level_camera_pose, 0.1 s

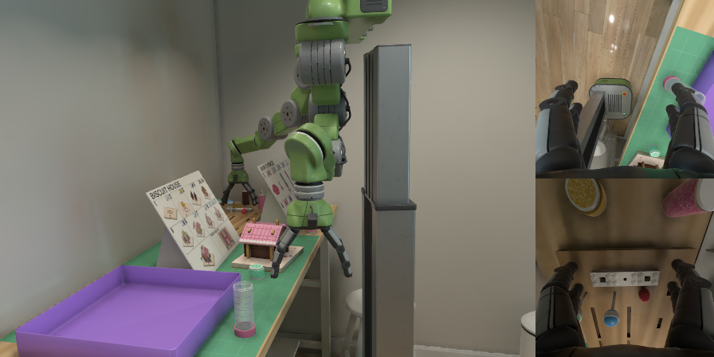R -143 439 2042, 1 100 -1, 97 -1 -25, 126, tips 18 -74 146, 18 74 146, -18 74 146, -18 -74 146. L 77 339 902, 0 100 0, -100 0 5, 126, tips 18 74 147, 18 -74 147, -18 -74 147, -18 74 147. Base. Camera 496, -1 16 99, 100 3 0
R464610761501600499597499475126t500500500i500500500m500500500r500500500 L519585476500600500400500505126t500500500i500500500m500500500r500500500 B500500500

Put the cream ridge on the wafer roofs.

R464614761500600499597499475126t500499500 L519585475500600500400500505126
